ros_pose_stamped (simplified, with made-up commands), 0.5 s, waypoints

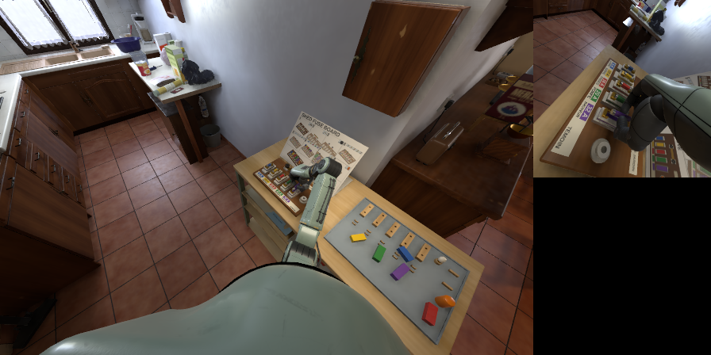R 677 53 896, -1 -1 -100, 62 78 -1, 0, tips 22 42 128, 25 67 131, 8 54 76, -13 51 67. Base. Camera 104 25 1614, 62 21 -76, 32 -95 0
pose: {position: {x: 0.6769, y: 0.0531, z: 0.8956}, orientation: {x: -0.330, y: -0.944, z: 0.004, w: 0.002}}
gripper: {position: 0.0000}
thumb: {thumb_x: 0.0220, thumb_y: 0.0421, thumb_z: 0.1283}
index: {index_x: 0.0245, index_y: 0.0674, index_z: 0.1305}
middle: {middle_x: 0.0082, middle_y: 0.0543, middle_z: 0.0760}
ring: {ring_x: -0.0133, ring_y: 0.0513, ring_z: 0.0670}
base: {forward: 0.0000, left: 0.0000, turn_left: 0.000}

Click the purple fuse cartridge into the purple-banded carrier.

pose: {position: {x: 0.6782, y: 0.0554, z: 0.8931}, orientation: {x: -0.329, y: -0.944, z: 0.001, w: -0.001}}
thumb: {thumb_x: 0.0240, thumb_y: 0.0461, thumb_z: 0.1273}
index: {index_x: 0.0256, index_y: 0.0624, index_z: 0.1285}
middle: {middle_x: 0.0082, middle_y: 0.0544, middle_z: 0.0760}
ring: {ring_x: -0.0133, ring_y: 0.0514, ring_z: 0.0669}
base: {forward: 0.0001, left: 0.0000, turn_left: 0.000}
